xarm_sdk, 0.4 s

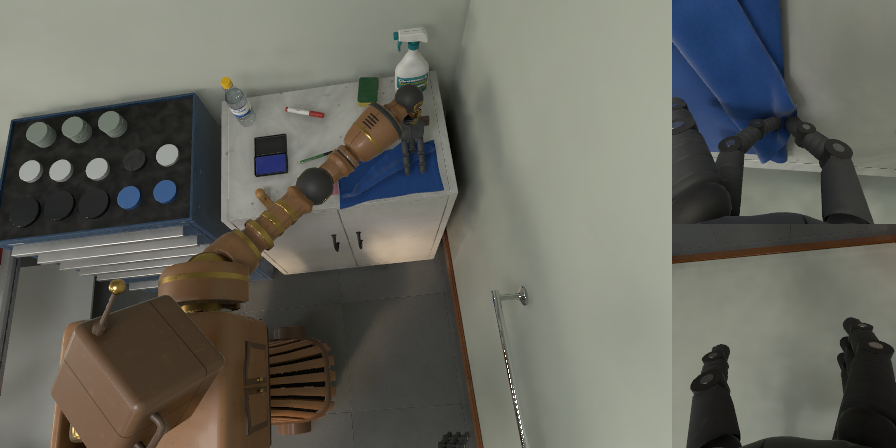R 607 -237 25, 47 0 -88, 0 100 0, 126, tips 0 -75 145, 23 74 147, 0 74 147, -23 74 147. L 606 675 23, 6 -4 -100, 3 100 -4, 5, tips 0 12 145, 23 -102 129, 0 -12 146, -23 -102 129. Camera 467 14 1275, -9 32 -94, 99 -8 -12
right.set_servo_cartesian([607.2, -237.2, 25.0, 179.8, 28.0, 179.9])
right.set_gripper_position(850)
right.move_thumb(0.0, -75.3, 145.1)
right.move_index(23.0, 73.6, 146.7)
right.move_middle(0.0, 73.6, 146.7)
right.move_ring(-23.0, 73.6, 146.7)
left.set_servo_cartesian([605.7, 675.4, 23.0, -177.9, 3.8, 178.3])
left.set_gripper_position(37)
left.move_thumb(0.0, 11.6, 145.2)
left.move_index(23.0, -102.5, 129.3)
left.move_middle(0.0, -11.5, 145.9)
left.move_ring(-23.0, -102.5, 129.3)

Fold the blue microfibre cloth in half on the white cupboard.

right.set_servo_cartesian([607.7, -236.5, 24.8, 180.0, 27.9, 180.0])
left.set_servo_cartesian([605.7, 672.7, 19.4, -177.9, 3.6, 178.4])
left.set_gripper_position(0)
left.move_thumb(0.0, 7.6, 145.0)
left.move_index(23.0, -102.3, 128.7)
left.move_middle(0.0, -9.0, 146.4)
left.move_ring(-23.0, -102.3, 128.7)
